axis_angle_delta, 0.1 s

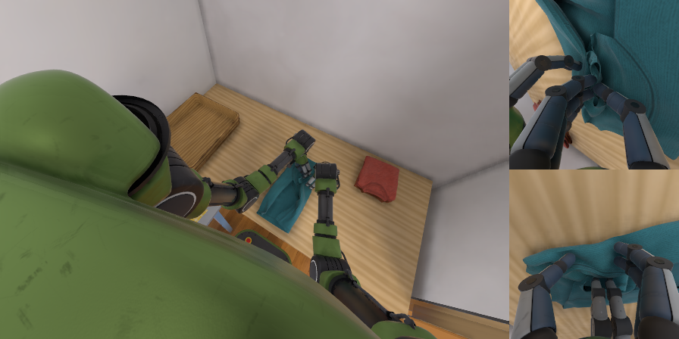R 550 -25 21, 0 9 -100, -99 13 1, 56, tips 0 -37 146, 12 36 147, -12 36 147. L 550 28 31, -15 -56 -81, 35 74 -57, 0, tips 0 7 146, 12 -5 148, -12 -5 147. Base. Camera 86 35 843, 38 25 -89, 55 -84 0

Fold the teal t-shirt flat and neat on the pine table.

right position: -0.1 0.0 -0.2; rotation: -0.17 0.96 -0.20 0.2; gripper: 5.6; thumb: 0.0 -0.1 0.0; index: 0.0 -0.1 0.0; middle: 0.0 -0.1 -0.1
left position: 0.0 0.7 0.0; thumb: 0.0 -2.5 -1.5; index: 0.0 2.1 -1.1; middle: 0.0 1.8 -1.0
base: 0.0 0.0 0.0
